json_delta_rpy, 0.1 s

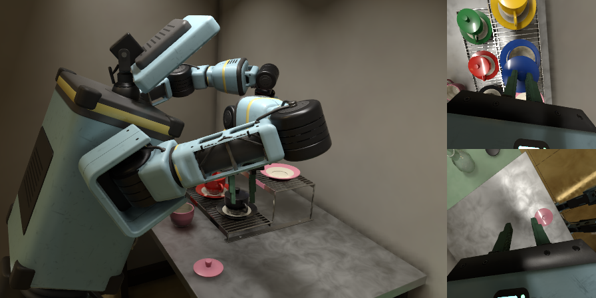R 333 -208 222, -11 -32 -94, -94 34 -1, 40. L 626 156 287, 12 32 -94, 93 -36 0, 18. Base. Camera -167 -974 666, 47 82 -32, 87 -49 3

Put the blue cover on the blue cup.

{"left": {"position": {"x": 1.3, "y": 5.0, "z": -3.1}, "grip": 0.00}}
